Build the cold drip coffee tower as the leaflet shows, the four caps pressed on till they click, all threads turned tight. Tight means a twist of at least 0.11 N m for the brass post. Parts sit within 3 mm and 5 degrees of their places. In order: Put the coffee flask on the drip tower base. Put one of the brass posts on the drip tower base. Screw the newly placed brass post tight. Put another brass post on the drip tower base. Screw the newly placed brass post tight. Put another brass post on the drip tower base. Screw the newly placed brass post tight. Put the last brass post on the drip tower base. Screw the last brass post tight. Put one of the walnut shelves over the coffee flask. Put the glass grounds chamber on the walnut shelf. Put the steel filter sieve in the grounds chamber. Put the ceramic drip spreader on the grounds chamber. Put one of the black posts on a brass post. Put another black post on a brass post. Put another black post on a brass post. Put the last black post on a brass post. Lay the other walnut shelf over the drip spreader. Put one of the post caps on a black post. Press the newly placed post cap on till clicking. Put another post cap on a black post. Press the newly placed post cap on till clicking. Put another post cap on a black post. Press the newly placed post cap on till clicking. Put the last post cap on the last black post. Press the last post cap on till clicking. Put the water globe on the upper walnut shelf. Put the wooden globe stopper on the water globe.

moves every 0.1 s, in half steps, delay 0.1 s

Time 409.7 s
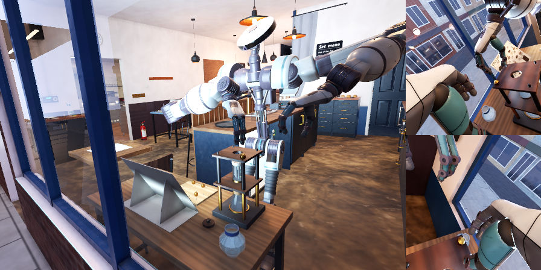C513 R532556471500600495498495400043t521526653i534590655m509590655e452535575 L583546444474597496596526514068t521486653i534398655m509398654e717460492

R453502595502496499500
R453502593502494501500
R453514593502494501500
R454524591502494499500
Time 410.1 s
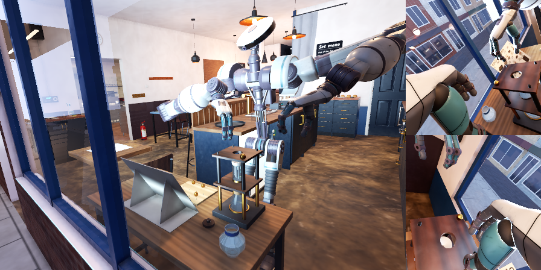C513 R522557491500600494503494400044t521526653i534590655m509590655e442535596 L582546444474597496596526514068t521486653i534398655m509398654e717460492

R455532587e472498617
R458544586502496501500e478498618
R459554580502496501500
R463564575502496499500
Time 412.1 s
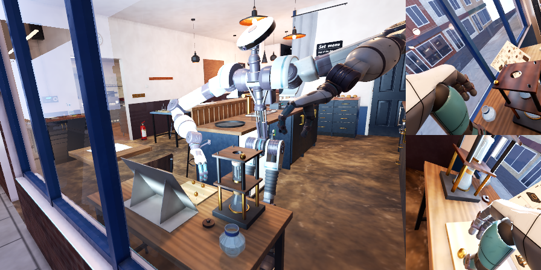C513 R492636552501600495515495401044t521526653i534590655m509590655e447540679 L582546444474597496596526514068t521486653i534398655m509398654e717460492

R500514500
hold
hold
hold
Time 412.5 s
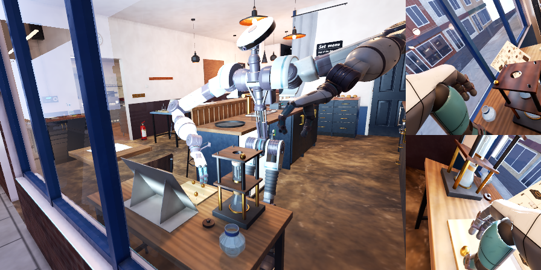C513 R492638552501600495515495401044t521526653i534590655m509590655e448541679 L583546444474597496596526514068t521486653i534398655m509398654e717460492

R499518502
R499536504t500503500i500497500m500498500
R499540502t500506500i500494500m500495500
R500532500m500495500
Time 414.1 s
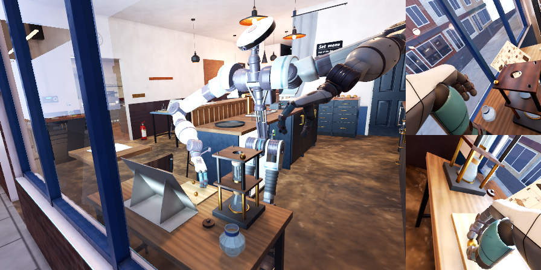C513 R492647553501600495515495401013t522543651i534577654m508576653e449546678 L582546444474597496596526514068t521486653i534398655m509398654e717460492

hold
Rt501511497
hold
Rt502512497i498492498
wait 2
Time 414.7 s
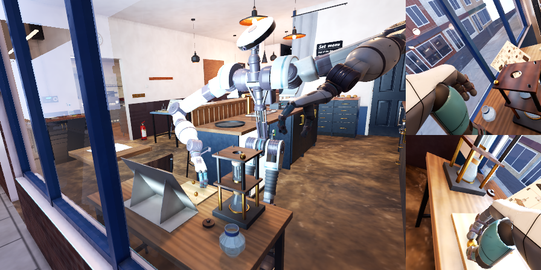C513 R492646553501600495515495401013t522543652i534576654m509576653e449545678 L582546444474597496596526514068t521486653i534398655m509398654e717460492

hold
R500472500
R500440500
R498414499t502513496i499491497m500495498
R502402501t502512496
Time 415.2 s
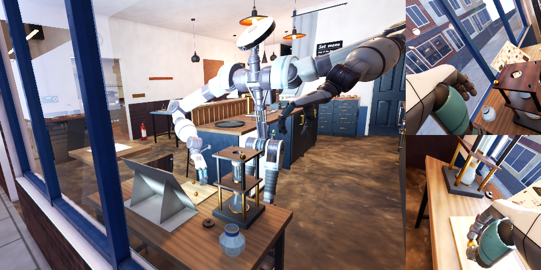C513 R492640553500600495514495401013t522543652i534576654m509575653e448542680 L582546444474597496596526514068t521486653i534398655m509398654e717460492

R500392500t502513496e482444512
R502392499t502516495i498490497m500494498e483444510
R501392498t502518493i498489496m500493497e487448509
R502394494502502499500t502519493i498488496m500492497e488456505
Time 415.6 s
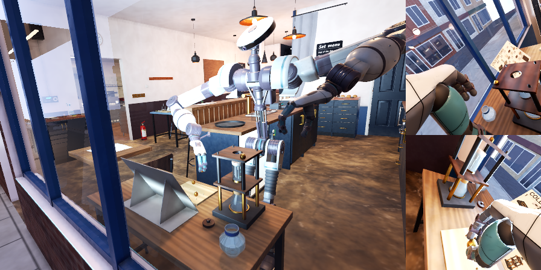C513 R492617553500600495514495401012t522543652i534576654m509575653e445531683 L582546444474597496596526514068t521486653i534398655m509398654e717460492

R507396483502504499500t502520493i498487496m500491497e486470492
R511400468500506500500e483486472
R518410449500510500500
R523420432500514500500t502517494i497489496m499493497
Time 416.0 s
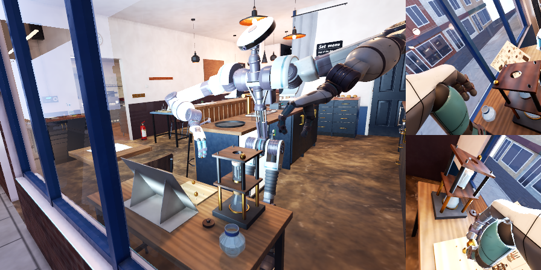C513 R493595549500600495512495401011t522543652i535576654m509575654e442524681 L583546444474597496596526514068t521486653i534398655m509398654e717460492

R529436417500516500500t503518494i497488496m499492497
R532450407500518500500t503520493
R536456406500520500500
R540456407500520500500e496540356
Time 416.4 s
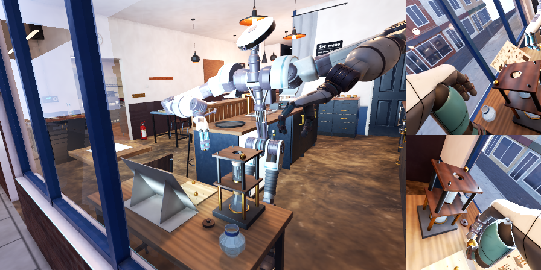C513 R499580532500600495500495400011t522543652i534576654m509575654e437533659 L582546444475597496596526514068t521486653i534398655m509398654e717460492

R545456411499520502500e504532350
R553456415499520502500e513528348
R563458422499520502500e524526347
R570456428499520502500e532518347
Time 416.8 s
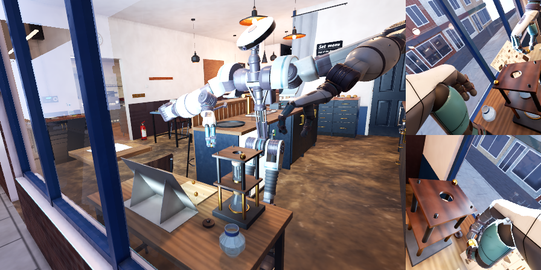C513 R510569511500600496483496402011t522543652i534576654m509575654e439542619 L582546444475597496596526514068t521486653i534398655m509398654e717460492

R578456437499520502500e542510348
R584456444500520500500e550506350
R590456452499520502500e559500354
R593458457499520502500e566490359
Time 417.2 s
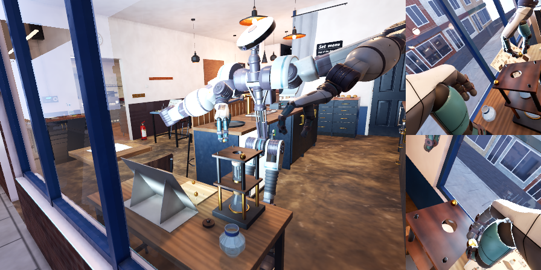C513 R525561499499600496470496405011t522543652i534576654m509575654e446543595 L582546444475597496596526514068t521486653i534398655m509398654e717460492

R598456463499520502500e557448362
R596462467500518500500e547408370
R587472470500516500500e543398390
R572488474500514500500e543414412
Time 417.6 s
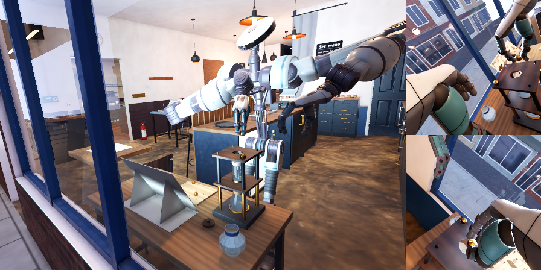C513 R545552490498600496456495410011t522543652i534576654m509575654e458533565 L582546444475597496596526514068t521486653i534398655m509398654e717460492

R550502483500510500500e531434442
R532516490500506500500e518450466
R516524494e505458483
R511526497501502498500e501460490
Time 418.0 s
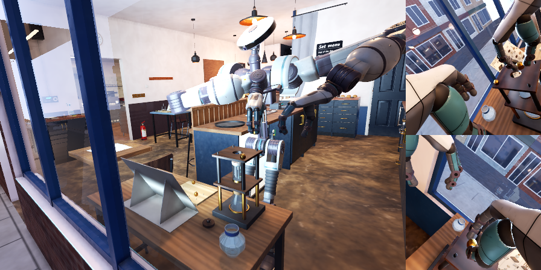C513 R557552486497600496448495415011t522543652i534576655m509575654e465518550 L583546444474597496596526514068t521486653i534398655m509398654e717460492

R507528498e498460493
R504530499e497460495
R500532500e497466497
R500530500e498484499
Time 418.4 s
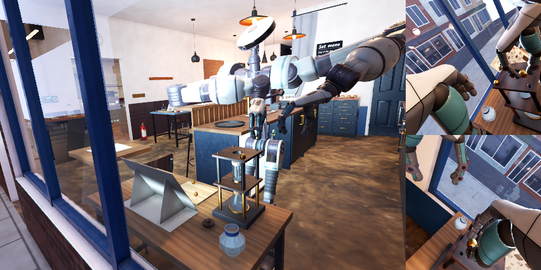C513 R559559485497600497447496415011t522543652i534576655m509575654e465509548 L582546444474597496596526514068t521486653i534398655m509398654e717460492

R500528500e499504502
R500526500t502517495m500493497
R498516499t502513496i498490497m500495498
hold
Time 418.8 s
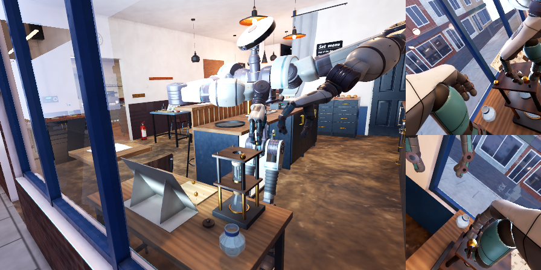C513 R559565485498600497447496415012t522543652i534576654m509575654e465509548 L582546444474597496596526514068t521486653i534398655m509398654e717460492

hold
hold
R499504504
R496508507
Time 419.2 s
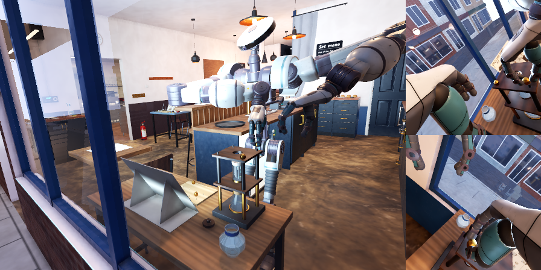C513 R559566485498600497447496415012t522542652i534576655m509575654e465509549 L583546444474597496596526514068t521486653i534398655m509398654e717460492

R496510505
R499510502
R501510498
R501508498
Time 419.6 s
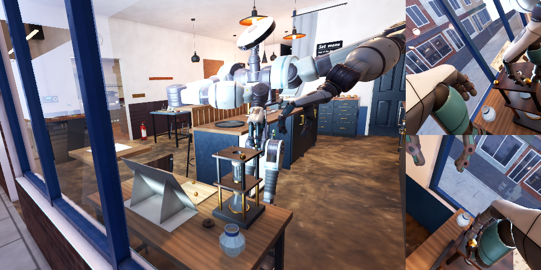C513 R558568486498600497447496415012t522542652i534576655m509575654e464510549 L582546444474597496596526514068t521486653i534398655m509398654e717460492

R500508500
R500510500
hold
hold
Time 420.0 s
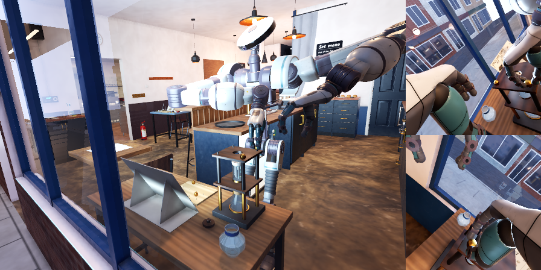C513 R558570486498600497447496415012t522542652i534576655m509575654e464511549 L582546444474597496596526514068t521486653i534398655m509398654e717460492

hold
Rt501507498i499495498m500498499
Rt501500500i500499500m500499500
Rt500499500i500501500m500501500
hold
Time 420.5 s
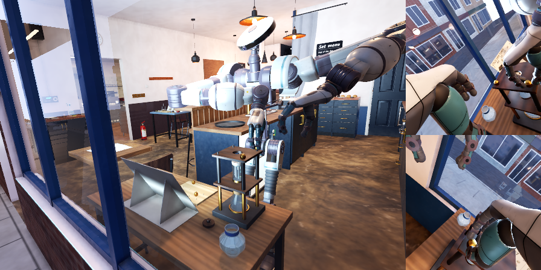C513 R558570486498600497447496415013t522541653i534576655m509575654e464511550 L582546444474597496596526514068t521486653i534398655m509398654e717460492

Rt499500500i500501500m500502500
Rt500499500i500501500
Rt500495500i500505500m500506500
Rt500493500i499507499m500507500
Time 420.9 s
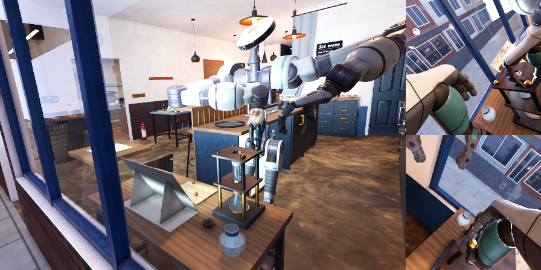C513 R558570486498600497447496415017t522540653i534578655m509577654e464511549 L582546444474597496596526514068t521486653i534398655m509398654e717460492

Rt499494500i499505499
Ri500502500m500502500
hold
Ri500499500
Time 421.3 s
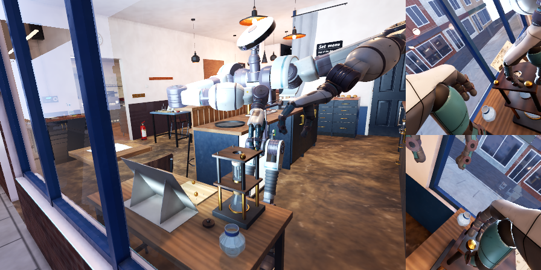C513 R558570486498600497447496415030t522533653i534584655m509584654e464511550 L582546444474597496596526514068t521486653i534398655m509398654e717460492

Ri500499500
hold
R500498500
R500494500
R500492500
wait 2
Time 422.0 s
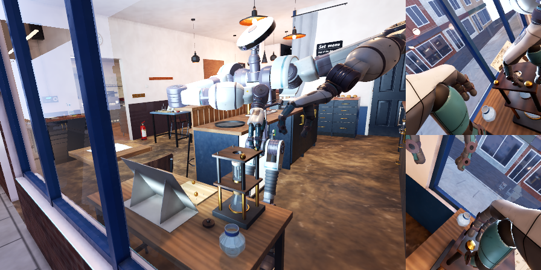C513 R558569486498600497447496415030t521533653i534583654m509584654e464511549 L582546444474597496596526514068t521486653i534398655m509398654e717460492

hold
Rt500502500i500497500m500497500
Rt500503500i500495500m500496500
Rm500496500
Rt500503500i500495500m500496500
Ri500495500m500496500
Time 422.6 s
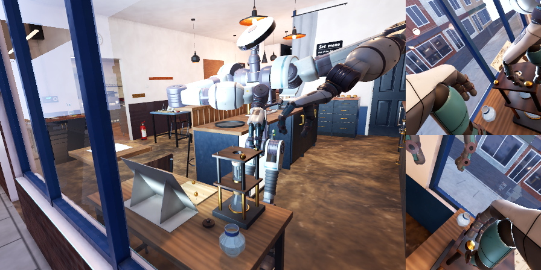C513 R558569486498600497447496415023t522535653i534579654m509580654e464511549 L582546444474597496596526514068t521486653i534398655m509398654e717460492

Rt500503500i500495500m500496500
Ri500495500m500496500
Rt500503500i500495500m500496500
Rt500503500i500495500m500496500
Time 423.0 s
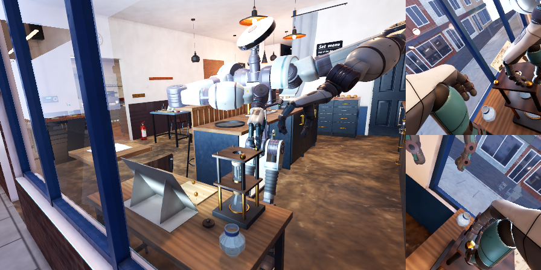C513 R558569486498600497447496415015t522538653i534573655m509575654e464511549 L582546444474597496596526514068t521486653i534398655m509398654e717460492

Rt500503501i500495500m500496501
Rt499503501i499500500m500496501
Rt499504500i500501500m500495500
R499502502t500501500i500499500
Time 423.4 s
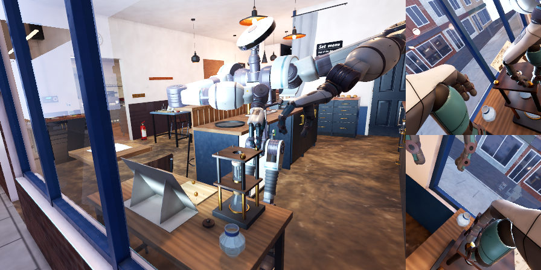C513 R558569486498600497447496415007t522541654i534568655m509570655e464511549 L582546444474597496596526514068t521486653i534398655m509398654e717460492

Rt501507498i500495499m500496498
R500502500
Rt500508498i499496499m500496498
hold
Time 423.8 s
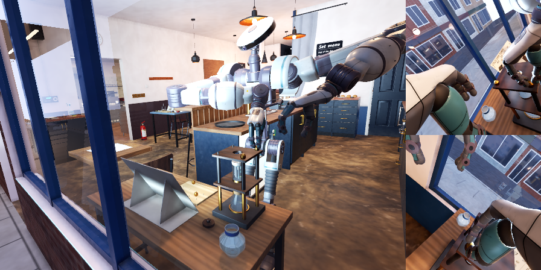C513 R558569486498600496447496415005t522543653i534567655m509569655e464511550 L582546444474597496596526514068t521486653i534398655m509398654e717460492

hold
Rm499495497
hold
R500506500
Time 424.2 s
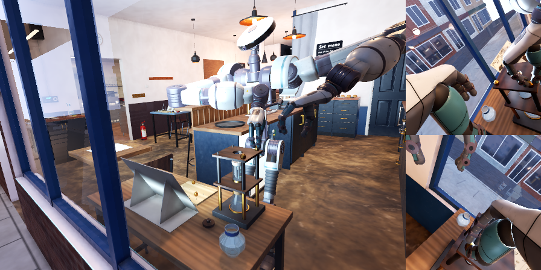C513 R558569486498600497447496415005t521543653i534567655m509570655e464511550 L582546444474597496596526514068t521486653i534398655m509398654e717460492

R500512500
R500520500e502504499
R499528502
R499530502
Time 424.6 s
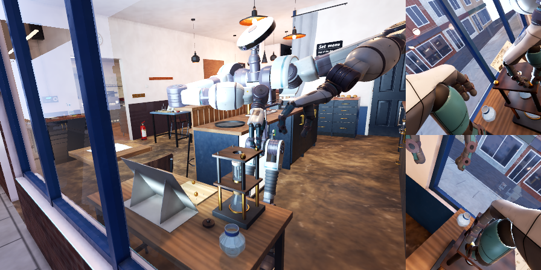C513 R558569486498600496447495415005t521543653i534567655m509570655e464511549 L583546444474597496596526514068t521486653i534398655m509398654e717460492

hold
R498522499502500501500
R498512499
R500504500t500503499i500498499m500497499
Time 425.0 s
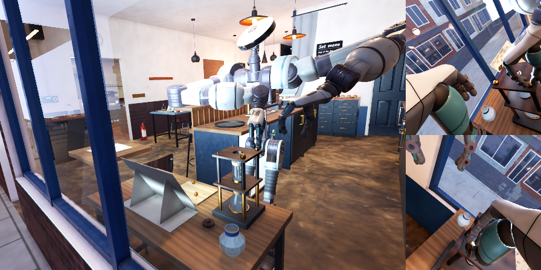C513 R558569486498600496447495415005t521544653i534567655m509570655e464511549 L583546444475597496596526514068t521486653i534398655m509398654e717460492

R500498500t500500499i500499500m500500499
R499498502t500499500i500501500m500501500
R499498502
Rt500499500i500501500m500501500
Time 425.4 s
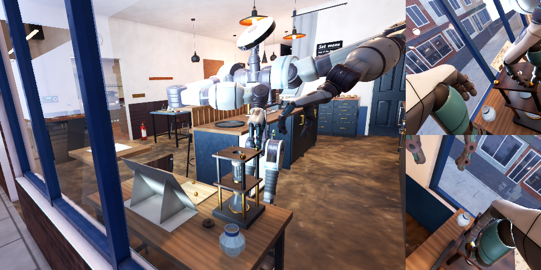C513 R558569486498600496447496415007t521542653i534569655m509571655e464511549 L582546444474597496596526514068t521486653i534398655m509398654e717460492

Rt500498500i500502500m500502500
Rt500495500i500506499m500506499
Rt500492500i500510498m500510499
Rt500491500i499514500m500510500
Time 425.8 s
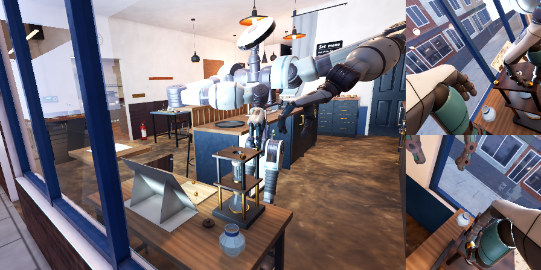C513 R558569486498600496447496415014t521539653i534572654m509575654e464511549 L582546444474597496596526514068t521486653i534398655m509398654e717460492

Rt500494500i500510500
Rt500498500i500504501
R500486500t500499500i500502500m500502500
R500458500t500496500i500504500m500505500e499472496
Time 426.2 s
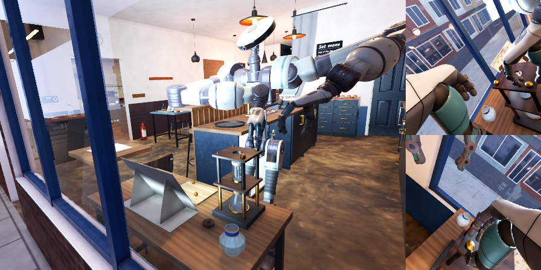C513 R558568486498600496447496415031t521532653i534584654m509584655e464511549 L582546444474597496596526514068t521486653i534398655m509398654e717460492

R491436502t500493500i500507500m500506500e491456504
R479424509500496500500i500505500e476454518
R455440521500492500500e452464545
R424474533500488500500e429480578
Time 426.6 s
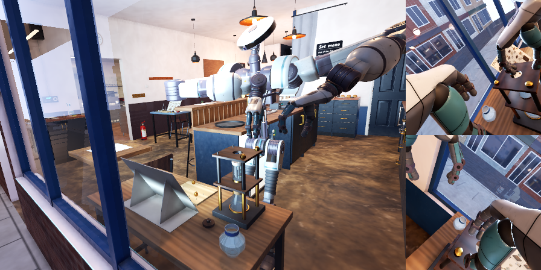C513 R553553488497600496450495414043t521526653i534590654m509590655e459501554 L583546444474597496596526514068t521486653i534398655m509398654e717460492

R406504538500484500500e415494605
R401522541500482500500e415504620
R403528544501482498500e422510630
R405530542501484498500e431510637
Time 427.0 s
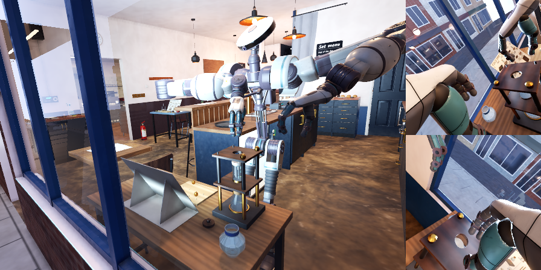C513 R535556496498600495460495408044t521526653i534590654m509590655e446500572 L582546444474597496596526514068t521486653i534398655m509398654e717460492

R407530545500484500500e441508639
R409530552500482500500e452508644
R413532559502482501500e459508648
R416530564500482500500e470502652
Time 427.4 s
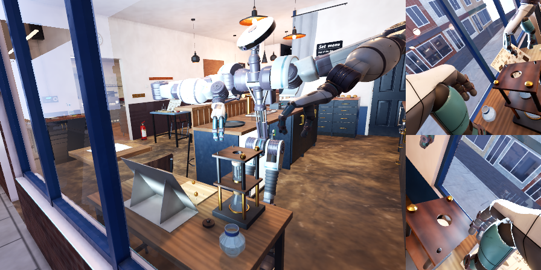C513 R515562507498600495473495404044t521525653i534590654m509590655e432502602 L583546444474597496596526514068t521486653i534398655m509398654e717460492

R423532570501482498500e480500654
R427532575501482498500e493500654
R434530579500484500500e501496652
R441532585500484500500e511494648
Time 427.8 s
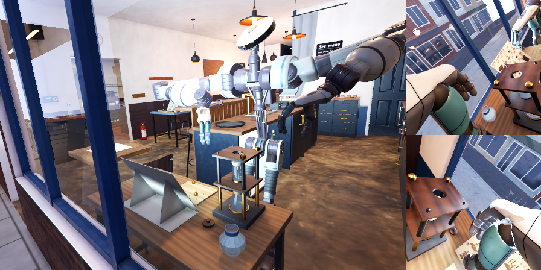C513 R499569522499600495486495401044t521525653i534590654m509590655e428503635 L582546444474597496596526514068t521486653i534398655m509398654e717460492

R448532589501482498500e522492645
R453532593502482499500
R453528593500484500500
R457534594501484498500
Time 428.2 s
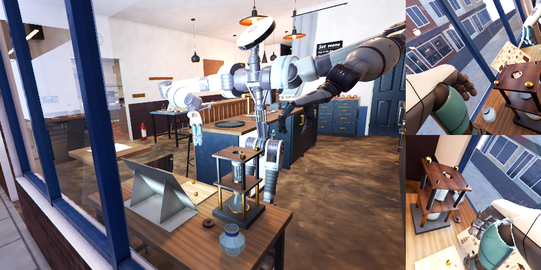C513 R488576542499600495500495400044t521525653i534590654m509590655e433501667 L582546444474596496596526514068t521486653i534398655m509398654e717460492

R460542591502484499500
R463556581502486501500
R467574566502488501500
R476590547502492499500
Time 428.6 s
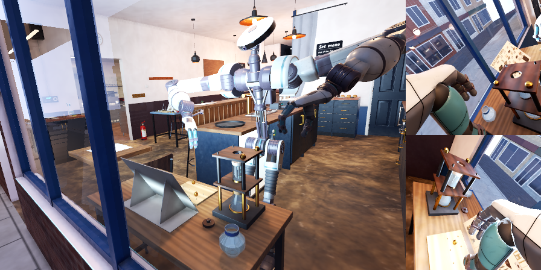C513 R480586561500600495511495401044t521525653i534590654m509590655e443500693 L583546444474597496596526514068t521486653i534398655m509398654e717460492

R486602527501496498500
R492606512500498500500e487522472
R497608503
R500606500
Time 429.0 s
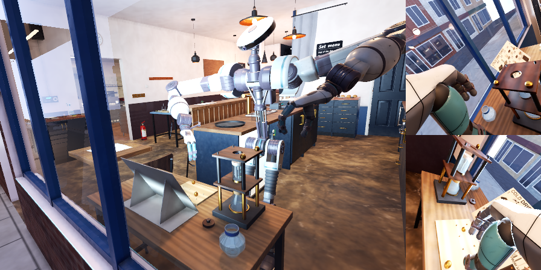C513 R477608567501600495514495401044t521525653i534590654m509590655e444503694 L582546444474597496596526514068t521486653i534398655m509398654e717460492

R502606501
R500602500
R500588500
R500564500
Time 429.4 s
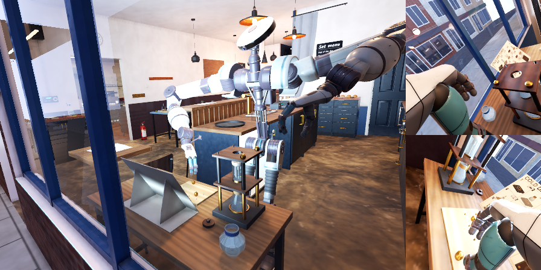C513 R477633567501600496514496401044t521525653i534590654m509590655e441515684 L582546444474597496596526514068t521486653i534398655m509398654e717460492

R500536500
R500514500
hold
hold
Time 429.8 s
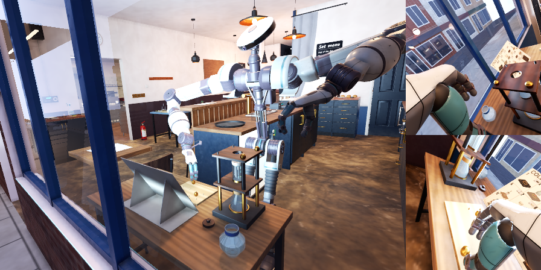C513 R477638567501600495514495401044t521525653i534590654m509590655e441518682 L582546444474597496596526514068t521486653i534398655m509398654e717460492

R500520500
R498538501t500502500i500499500m500498500
R498542501t500505500i500496500m500495500
R498532499
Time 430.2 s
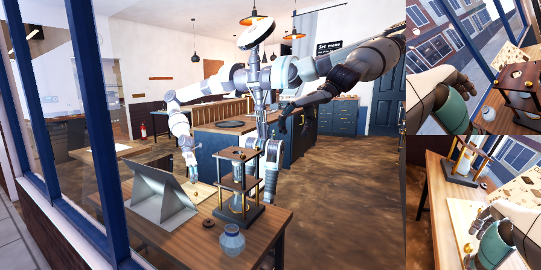C513 R477643567501600496514496401042t521526653i534589654m509589655e441521681 L582546444474597496596526514068t521486653i534398655m509398654e717460492

R500520500t500504500i500496500
Rt501502500i500499500
R500500500t501509498i499496499m500496498
Rt501513497i499494499m500493498
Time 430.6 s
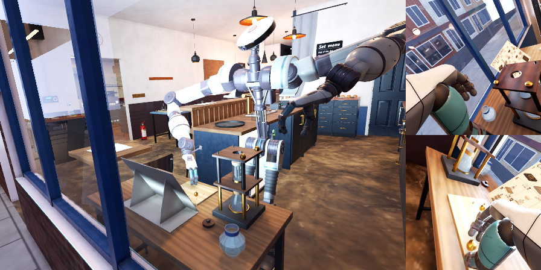C513 R477647567500600495514495401031t521532653i533585654m509584654e441524680 L583546444474597496596526514068t521486653i534398655m509398654e717460492

Rt502518495i499492498m500491497
Rt501516496i499492499m500492498
Rt499490503i501504501m500504502
Rt499496502i501500500m500501501
